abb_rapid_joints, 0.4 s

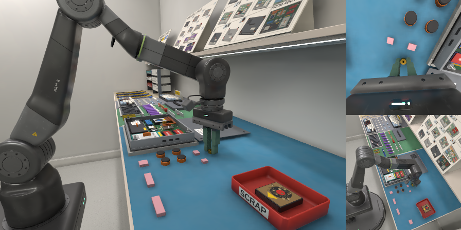R joints 4 35 77 0 69 -27, 575 -106 16, 0 0 -100, -38 93 0, 17. Torso joints 257. Base. Camera 322 -582 256, 27 93 -24, 96 -29 -3
MoveAbsJ [4.5,34.6,76.7,-0.2,68.6,-26.7], vmax, fine, tool0;
g_MoveTo 16.7;
Set_torso [256.5];
Set_base [0.0,0.0,0.0];

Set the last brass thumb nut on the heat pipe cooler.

MoveAbsJ [4.5,33.8,75.6,0.0,70.6,-36.8], vmax, fine, tool0;
g_MoveTo 12.1;
Set_base [-0.1,0.0,0.0];
